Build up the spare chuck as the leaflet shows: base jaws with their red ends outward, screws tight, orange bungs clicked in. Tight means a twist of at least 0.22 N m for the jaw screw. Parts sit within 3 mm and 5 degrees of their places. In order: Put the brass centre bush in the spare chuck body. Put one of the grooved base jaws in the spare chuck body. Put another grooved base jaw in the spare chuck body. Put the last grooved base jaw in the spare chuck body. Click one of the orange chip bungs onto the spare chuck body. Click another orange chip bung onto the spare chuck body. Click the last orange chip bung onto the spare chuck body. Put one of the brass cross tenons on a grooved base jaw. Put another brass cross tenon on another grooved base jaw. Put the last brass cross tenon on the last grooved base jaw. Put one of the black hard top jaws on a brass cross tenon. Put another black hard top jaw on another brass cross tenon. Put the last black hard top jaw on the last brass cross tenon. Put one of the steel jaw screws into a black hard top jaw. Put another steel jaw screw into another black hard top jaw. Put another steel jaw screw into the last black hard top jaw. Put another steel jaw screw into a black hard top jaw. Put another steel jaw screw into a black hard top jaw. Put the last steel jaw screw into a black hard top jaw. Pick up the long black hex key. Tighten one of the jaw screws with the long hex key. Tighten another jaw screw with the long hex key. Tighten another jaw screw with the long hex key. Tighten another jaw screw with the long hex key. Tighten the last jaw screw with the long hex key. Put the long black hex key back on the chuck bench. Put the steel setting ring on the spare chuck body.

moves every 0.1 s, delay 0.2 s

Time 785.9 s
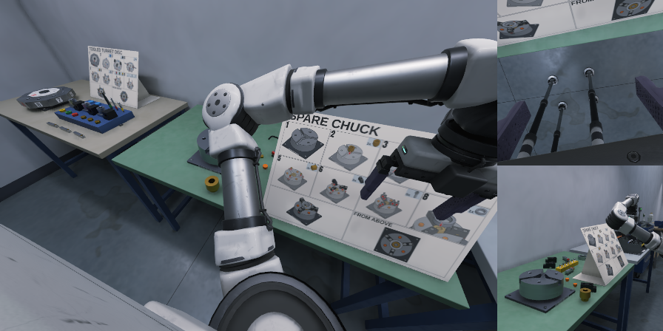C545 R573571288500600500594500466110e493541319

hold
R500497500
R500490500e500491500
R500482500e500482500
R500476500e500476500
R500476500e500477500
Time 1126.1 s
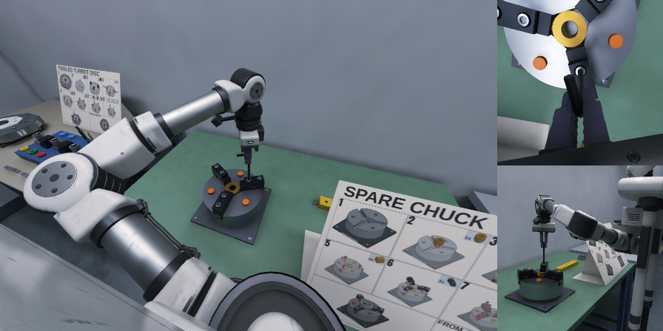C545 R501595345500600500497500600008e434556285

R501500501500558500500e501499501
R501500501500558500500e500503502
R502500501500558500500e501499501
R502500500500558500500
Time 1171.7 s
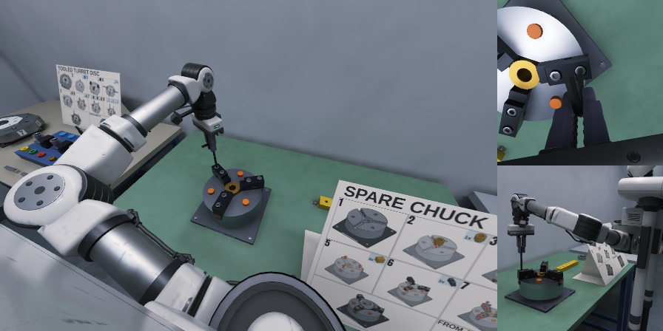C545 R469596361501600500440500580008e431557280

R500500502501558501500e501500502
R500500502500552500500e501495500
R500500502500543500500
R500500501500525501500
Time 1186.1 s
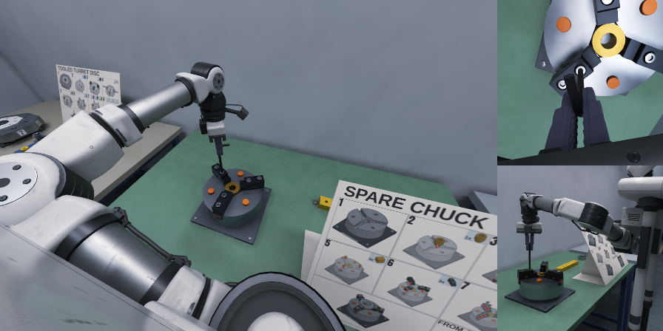C545 R477594354500600500522500402008e432547275

hold
hold
R500500500500517500500
R499501499500534500500
R499501499500548500500
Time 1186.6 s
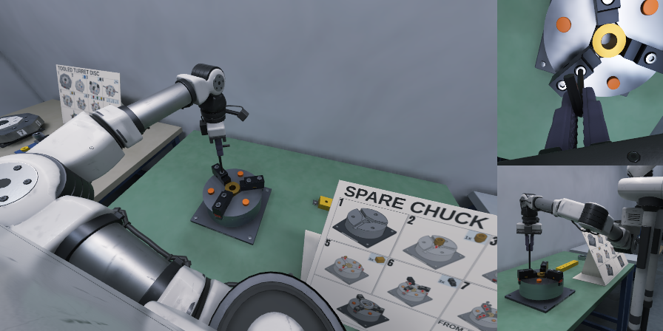C545 R477595354500600500522500402008e432548275

R499501498500555501500
R499501498500559501500
R498501499500560500500e497509501
R497501499500560500500e498504499
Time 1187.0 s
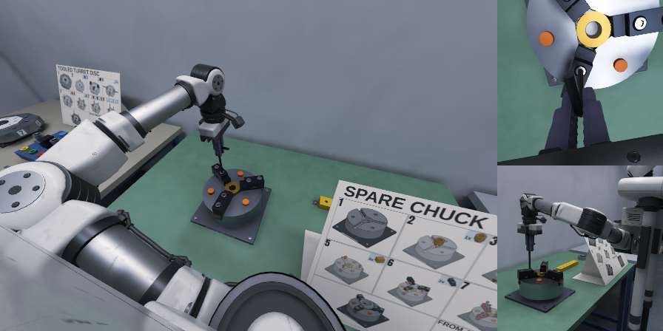C545 R477595353500600500462500408008e431553277

R497501499500560500500
R498501500501560501500e500498498
R498501500500560501500
R498500501500559501500e500498499
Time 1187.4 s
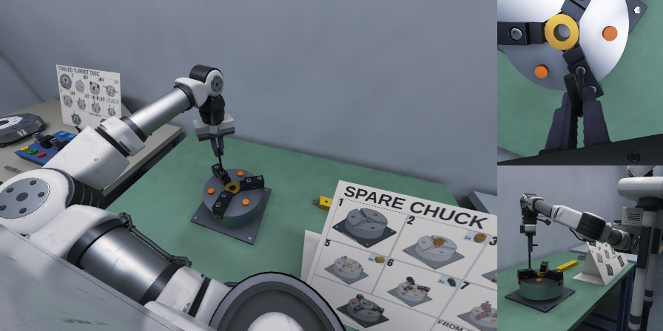C545 R476595353501600500405501468008e430557277

R497500501500560500500e500498499
R497500501500560500500
R498500501500560500500e500499499
R499500502500560501500e502497502
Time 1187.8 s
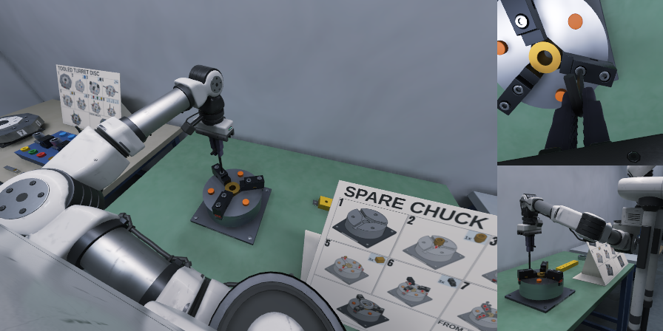C545 R475596353500600500414500551008e430556277

R499500502500560501500e501499502
R500500502500560501500e501497500
R500500502500560501500
R500500502500560501500e502497501
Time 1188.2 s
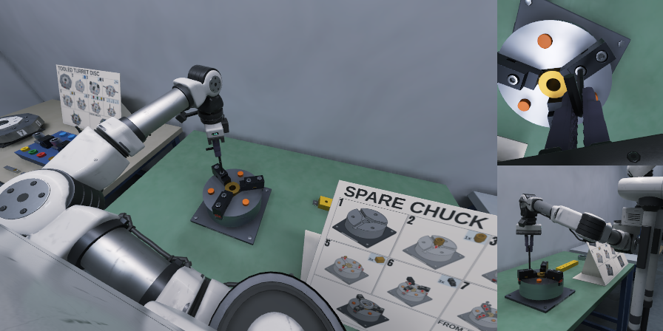C545 R475596354500600500482500598008e430556277

R500500502500559500500e501497500
R500500502500559500500
R501500501500560501500e501499502
R502500501501560501500e501498501
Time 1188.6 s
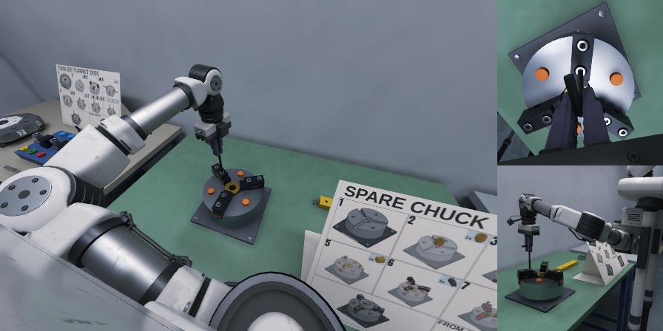C545 R475596354501600500562500579008e430555277

R502500500501559501500
R501500500500553501500
R501500501500543500500
R500500500500526500500
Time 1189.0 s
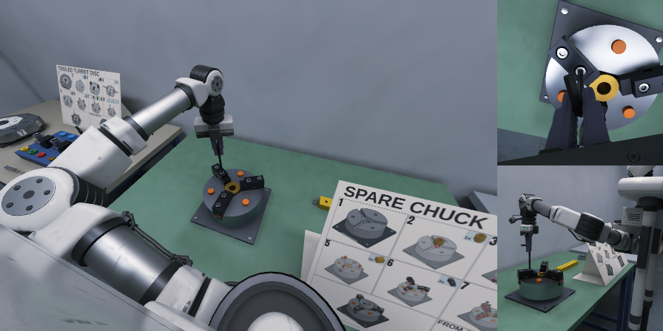C545 R476596355500600500600500505008e430557278

R500500500
hold
hold
R500499500500497501500
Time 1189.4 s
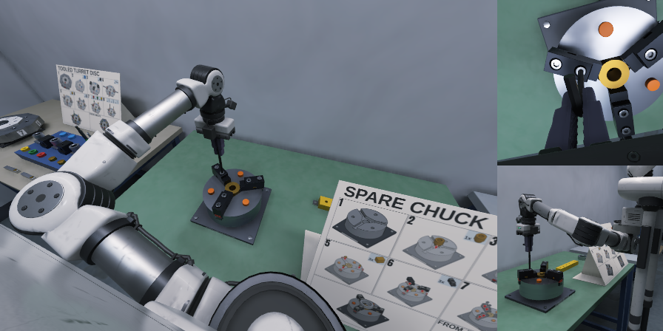C545 R476596355501600500594499465008e430561280

R500497500500493501500
R499494500500487500500
R499492500500479500500
R498494500500463500500
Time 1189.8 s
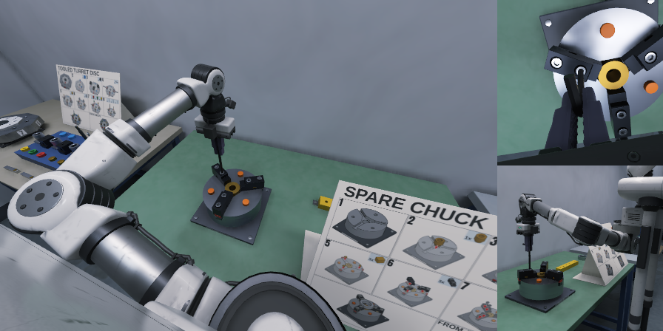C545 R476595355500600500596500471008e430560280

R498497500500448500500e502482492
R498499500500441500500
R498500499500440500500
R498500499500439500500
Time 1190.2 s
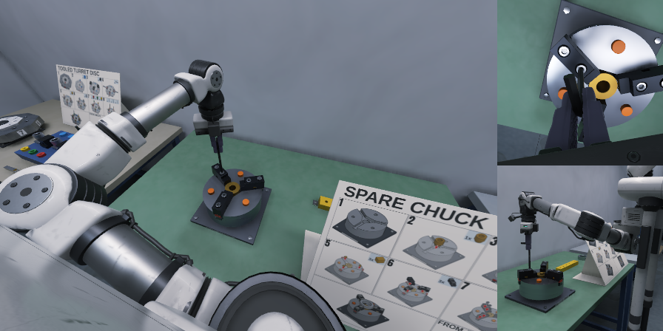C545 R475593355500600500596500529008e431555278

R499500498500439500500
R500499498500439500500e501493496
R500499498500440500500
R499500498500440500500e499501498
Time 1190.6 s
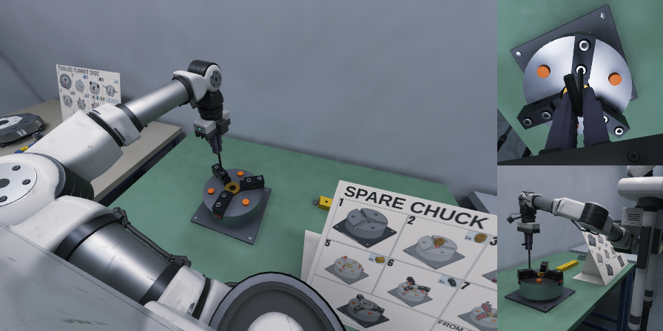C545 R475593354500600500540501592008e432547275

R500500498500439500500e499499497
R501500498501439500500e498504499
R501499498500439500500e500499499
R501500498500439500500e499503501
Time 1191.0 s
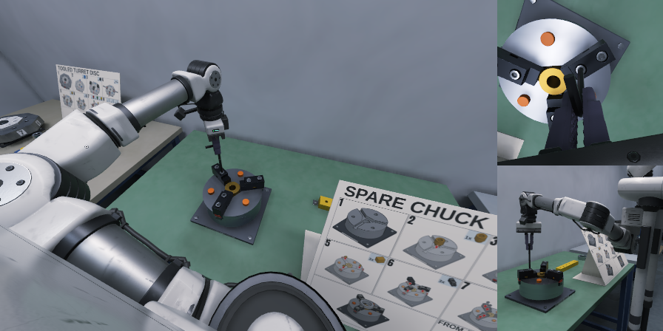C545 R475593353500600500456500590008e432547274

R501500499500439500500e500499500
R502500500500440500500e500502502
R502500500500439500500e501499501
R503500500500439500500e501498501
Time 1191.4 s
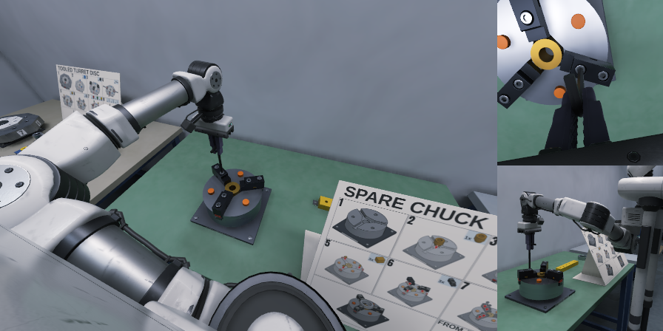C545 R475593353500600500403500525008e432547274

R502500500500439500500e501498501
R502499501500439500500e501500502
R502500502500439500500e501501502
R501500502500439500500e501500502
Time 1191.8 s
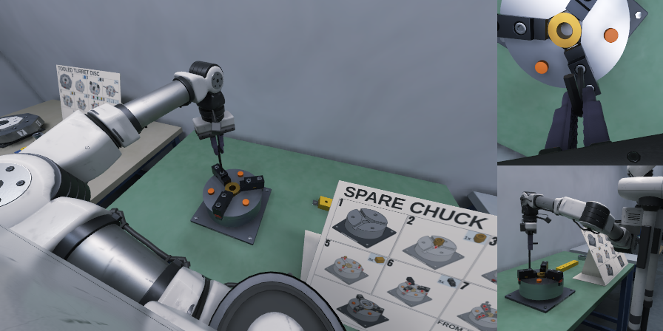C545 R476593353500600500418500442008e432547274

R500500502500441500500e501501503
R500500502500447500500
R500501501500456500500e499505503
R500502500500473500500
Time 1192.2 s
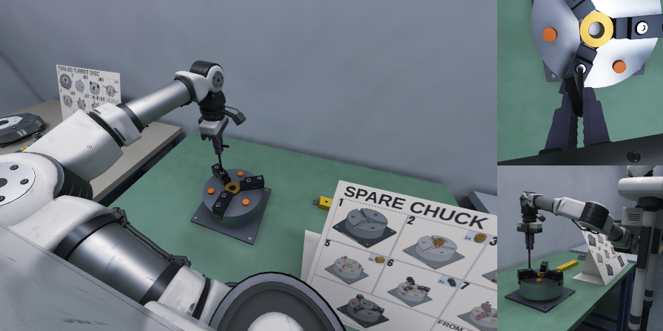C545 R477593354501600500489500401008e432547275

R500504500e498509503
R500504500e499504501
R501504500500500500500e499504502
hold
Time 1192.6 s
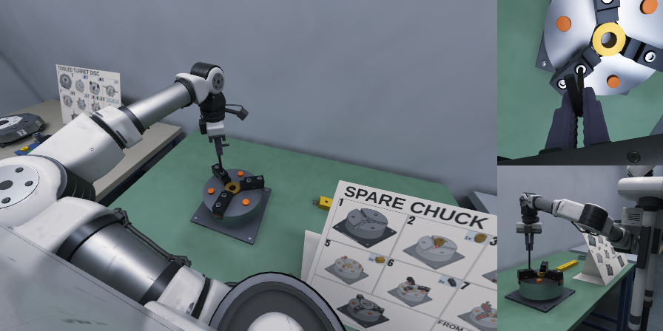C545 R477594354500600500522500402008e432548275

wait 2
R501501501
R501498501
hold
R500500499
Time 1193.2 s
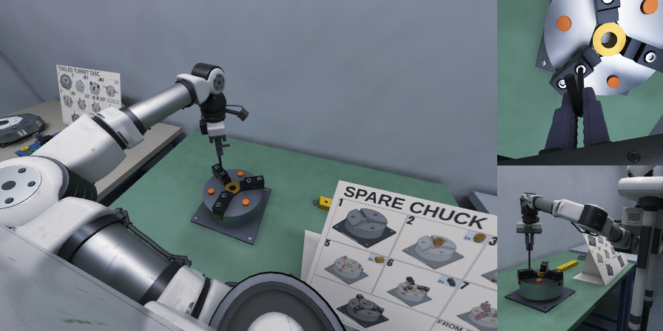C545 R477595354500600500522500402008e432549276

R500503499
R500505500
hold
hold
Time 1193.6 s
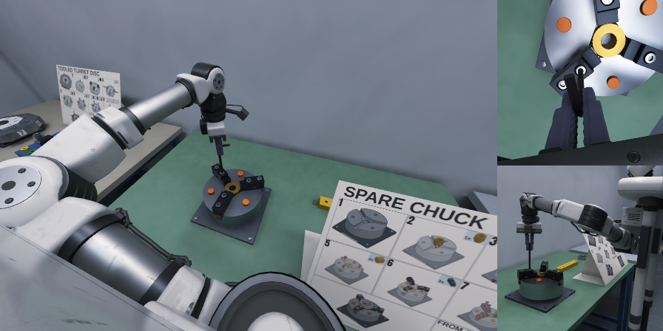C545 R477595354500600500522500402008e432549276

hold
hold
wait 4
R501500500501516500500
R501500499501534500500
